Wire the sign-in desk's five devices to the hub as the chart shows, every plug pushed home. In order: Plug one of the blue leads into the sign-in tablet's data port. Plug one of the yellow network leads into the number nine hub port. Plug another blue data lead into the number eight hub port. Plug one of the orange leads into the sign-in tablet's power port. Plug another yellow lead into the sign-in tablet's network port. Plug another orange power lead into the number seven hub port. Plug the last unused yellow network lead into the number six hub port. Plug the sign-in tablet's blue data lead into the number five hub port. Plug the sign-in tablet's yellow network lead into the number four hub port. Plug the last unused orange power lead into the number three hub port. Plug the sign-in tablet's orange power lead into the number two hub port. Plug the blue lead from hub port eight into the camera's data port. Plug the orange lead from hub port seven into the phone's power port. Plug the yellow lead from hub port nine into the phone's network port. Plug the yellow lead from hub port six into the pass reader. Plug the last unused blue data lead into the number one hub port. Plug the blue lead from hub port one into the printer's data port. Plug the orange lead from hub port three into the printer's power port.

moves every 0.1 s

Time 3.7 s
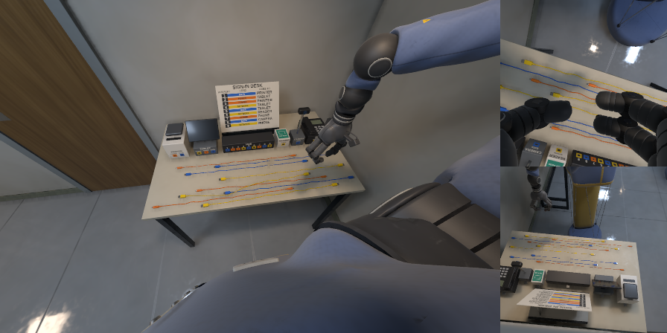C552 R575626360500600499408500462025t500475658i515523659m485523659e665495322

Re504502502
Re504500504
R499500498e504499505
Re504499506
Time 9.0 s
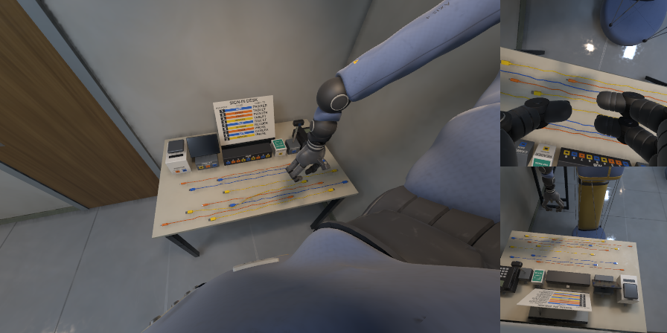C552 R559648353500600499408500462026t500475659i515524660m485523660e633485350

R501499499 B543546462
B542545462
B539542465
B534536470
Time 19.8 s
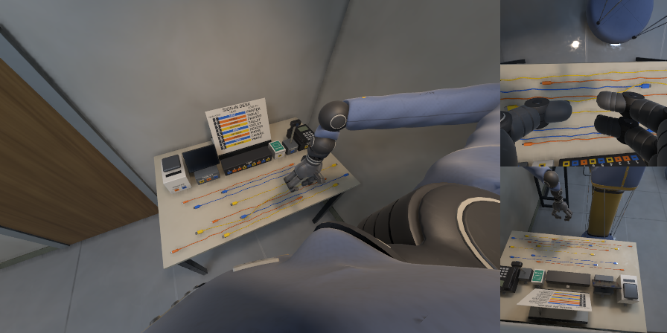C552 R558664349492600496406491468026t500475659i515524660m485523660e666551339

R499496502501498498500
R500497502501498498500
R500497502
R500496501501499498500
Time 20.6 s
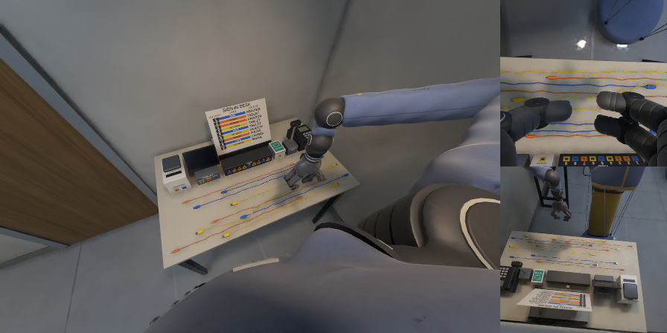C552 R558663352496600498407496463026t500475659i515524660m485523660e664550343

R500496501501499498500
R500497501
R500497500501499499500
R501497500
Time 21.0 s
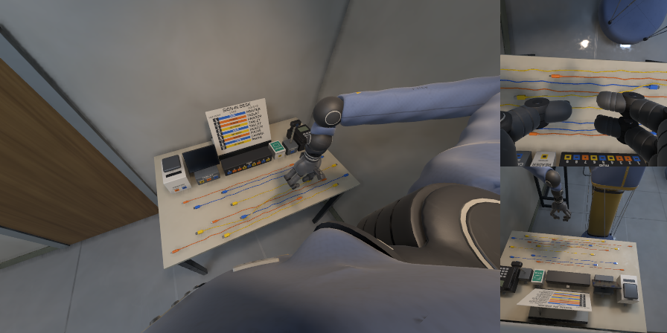C552 R559662353498600499407498462026t500475659i515524660m485523660e663550344

R500497500500499499500
R500497500
R499498500501500499500
R500498500501500499500
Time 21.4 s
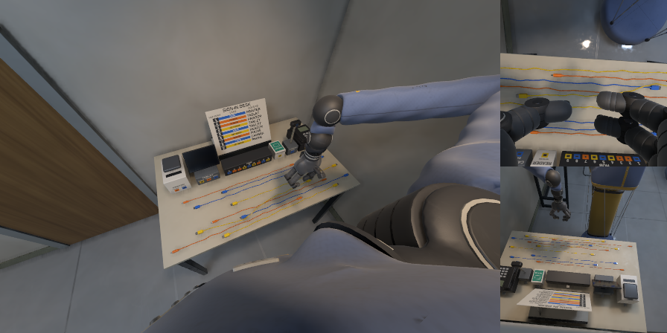C552 R559661353499600500408499461026t500475659i515524660m485523660e662550345

hold
hold
hold
hold
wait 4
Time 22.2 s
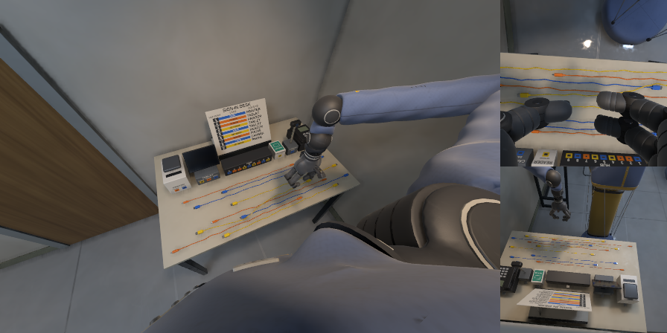C552 R560661354500600500408500461026t500475659i515524660m485523660e662550345

R487504501500498500500
R474509504500495500500
R466513508501490499500
R463515509501485499500
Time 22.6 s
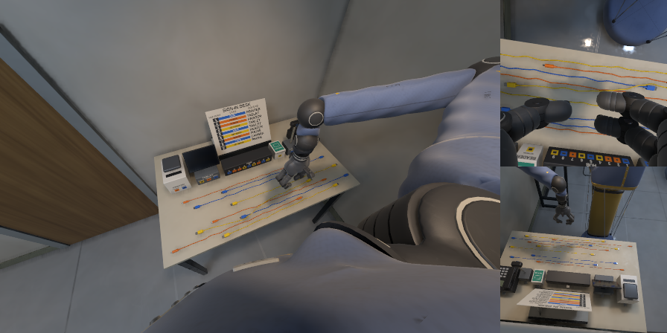C552 R549666357501600500413501451026t500475659i515524660m485523660e652550356

R462516508501482499500e462504535
R463516506502481499500e460499534
R464516507502481500500e460495531
R464516507502482500500e462500526
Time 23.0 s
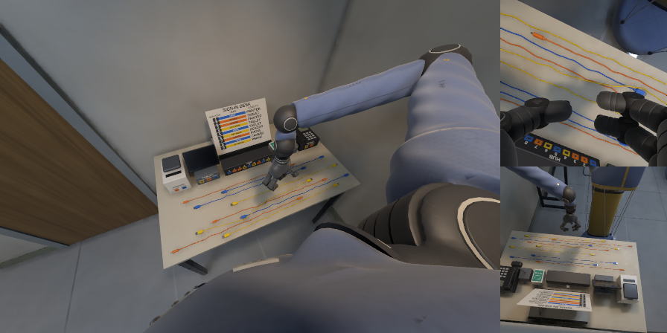C552 R533673360502600502430503429026t500475659i515524660m485523660e632549373

R464517508502482500500
R463516508502482500500
R464518508502482500500
R463517508502481500500e467510517
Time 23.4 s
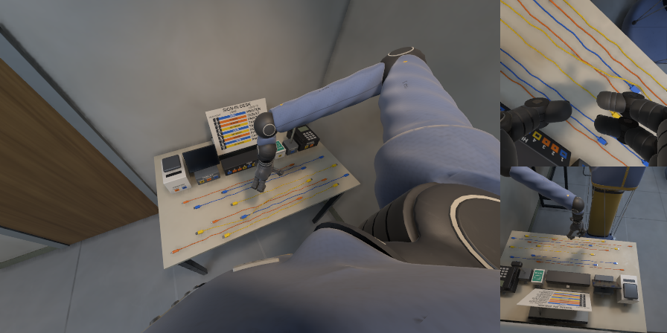C552 R518682365502600505452505412026t500475659i515524660m485523660e614554383

R464518507502481500500e465509515
R464517507502482500500
R464517508502482501500
R464517508502482501500
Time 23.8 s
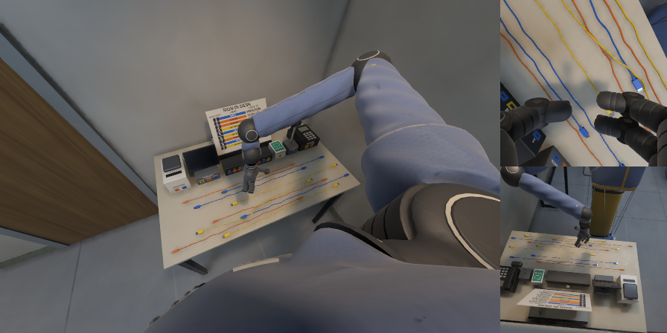C552 R502691369500600507479507403026t500475659i515524660m485523660e597558390

R464517508502482501500e476519506
R464517508502482501500e476521504
R465519508502481501500e476517504
R465519508502481501500e475514504
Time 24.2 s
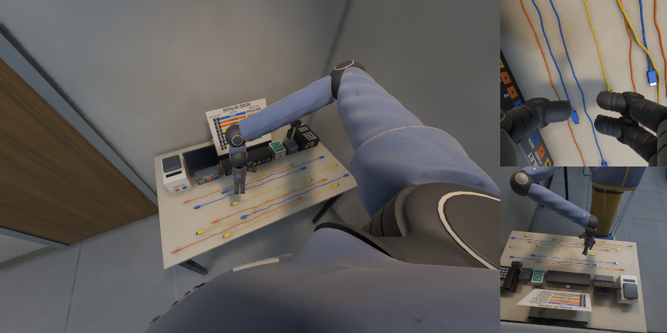C552 R487700373497600509507509401026t500475659i515524660m485523660e583566392

R466520508502482501500e475514503
R467521507502482502500e478513502
R468521507502482502500
R471521507502483502500
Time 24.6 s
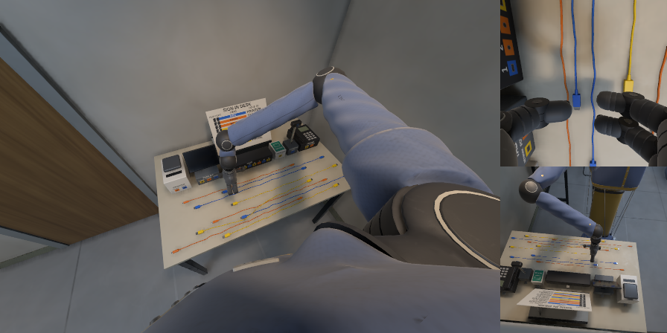C552 R472709377493599509534511407026t500475659i515524660m485523660e571571394

R475519505501486502500
R481515503501489501500
R490508502501493501500
hold
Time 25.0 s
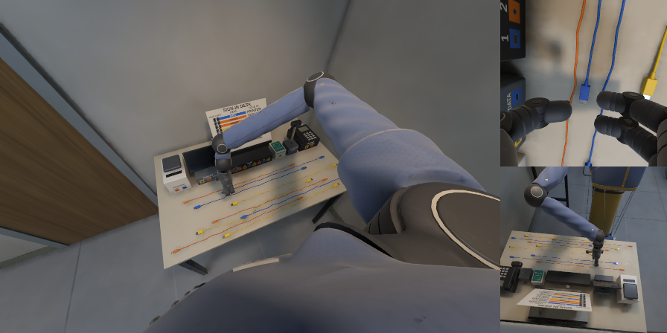C552 R466715378491599509546512412026t500475659i515524660m485523660e564575394

R500498499
hold
hold
hold
R498512501
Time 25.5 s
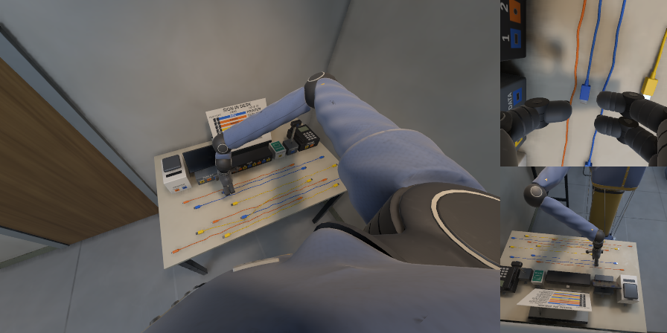C552 R466715378491599509547512412026t500475659i515524660m485523660e565575394

R498524503
R498529504
R498527504e495515497
R499524501
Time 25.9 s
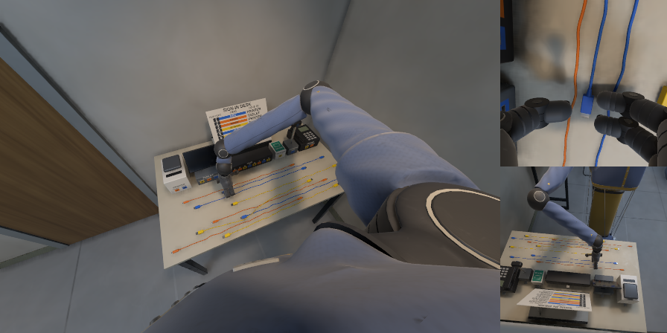C552 R465727380491599509546512412026t500475659i515524660m485524660e562582392

R499518499501499500500
R499512499
R500508498
R500504499i500500501
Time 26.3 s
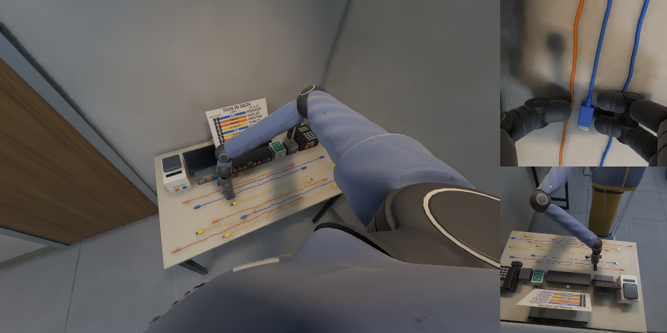C552 R465733381491599509547512413025t500475659i515523658m485523659e561586392

hold
Ri500501503m500501502
hold
Ri500502504
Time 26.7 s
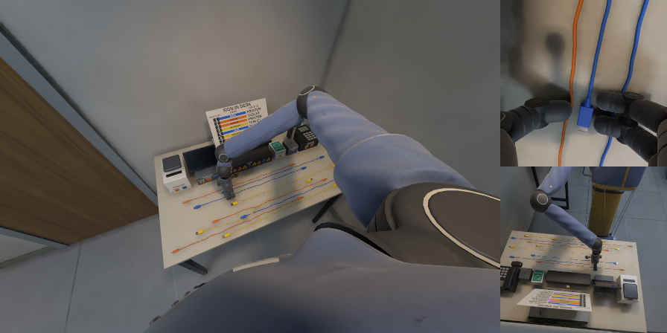C552 R465733381491599508547512413025t500475659i515523659m485523659e560586392

hold
R501502500m500502502
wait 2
Rt500504500i500497502m500496501
Rt500505500i500496501m500495500
Ri500496501m500495500
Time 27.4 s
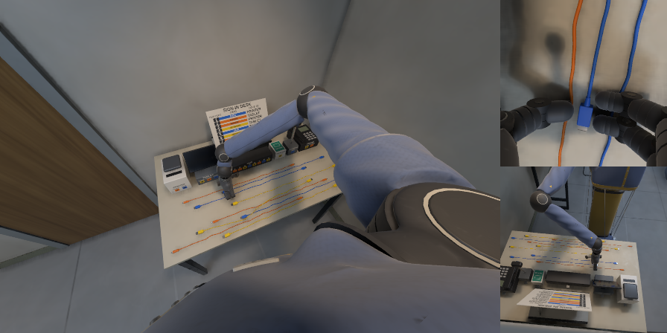C552 R465732381491599508547512413020t500478659i515521660m485521660e561586392

Rt500504500i500496501m500495500
Ri500496501m500495500
Rt500503500i500496501m500495500
Rt500503500i500496501m500495500
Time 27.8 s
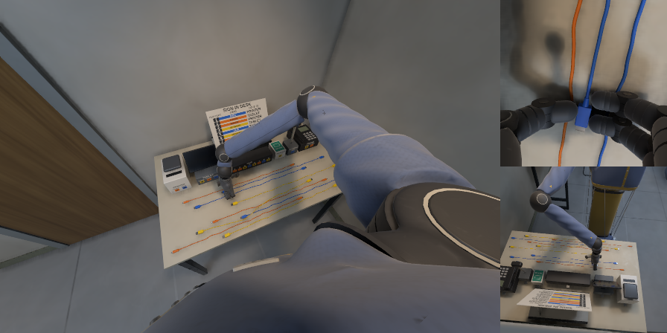C552 R465733381491599509547512413012t500482659i515517659m485516660e561586392

Rt500504500i500496501m500495500
Rt500499500i500496501m500500499
Ri500496501
Ri500495500m500500499
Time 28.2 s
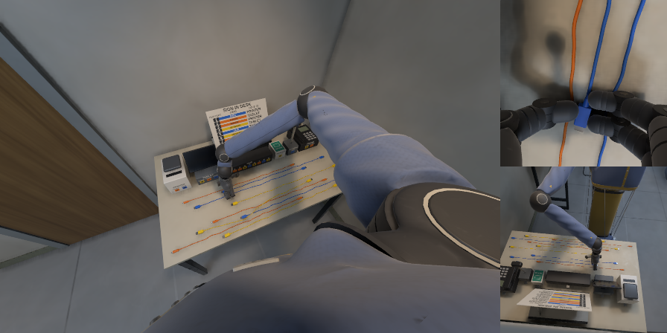C552 R465733381491599509547512413010t500482659i515514660m485515659e561586392

Rt500503498i500499499m500498499
Rt500504498i500499499m500498500
hold
hold
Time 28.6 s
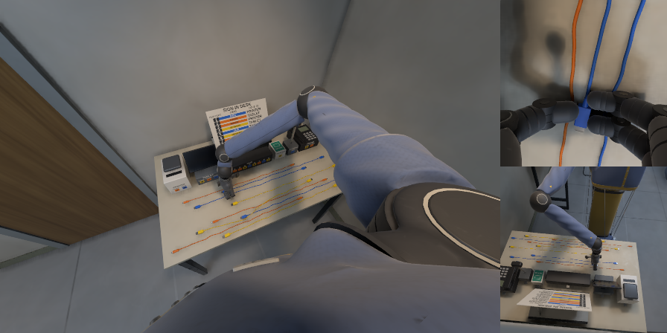C552 R465733381491599509547512413009t500483658i515513659m485515659e561586392

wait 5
R500502499
hold
hold
R500498499
R500493499
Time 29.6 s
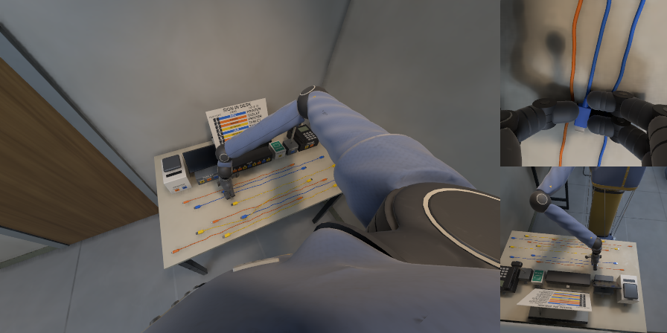C552 R465732381491599509547512413008t500484658i515513659m485515659e561586392

R500486499
R500480499t500503499m500497499
R500475498t500504498i500498499
R499474498i500497499m500496498
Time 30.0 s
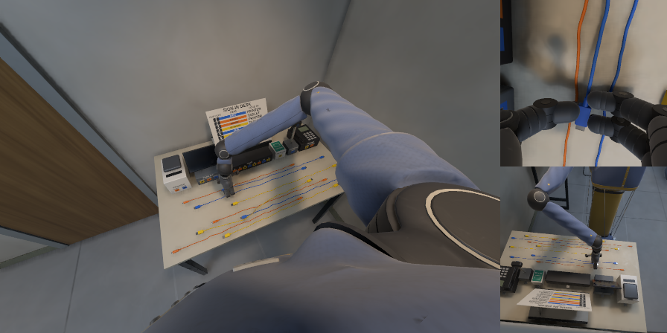C552 R465725380490599509547513413008t500484658i515513659m485516660e563582392

R499483499t500505498m500495498
Ri500496499
R500498499t500506497i500496498m500494497
Ri500495497
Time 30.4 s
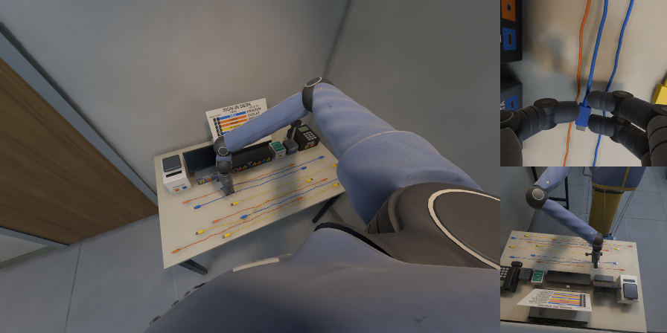C552 R465721381491599509547513413007t500484658i515513660m485516660e564579393

hold
R499497499500504500500t500507496i500494497m500492497
R498492499500511500500e499497501
R497489499500516501500t500508495i500494497m500492496
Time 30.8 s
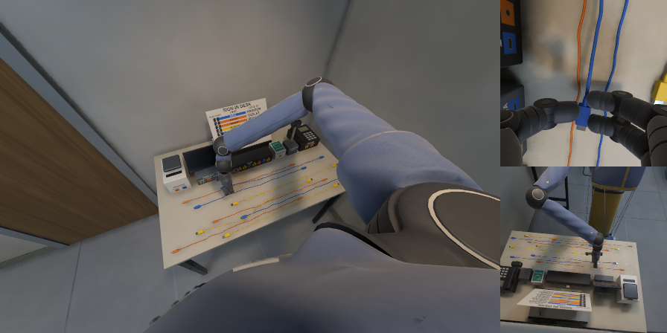C552 R465720381491599510540513409007t500484658i515512660m485516661e563579393

R497487499501518500500
R498488499501518500500t500509494i500493496m500491495
R496487500500518500500
R495488500500518500500t500510494m500490495
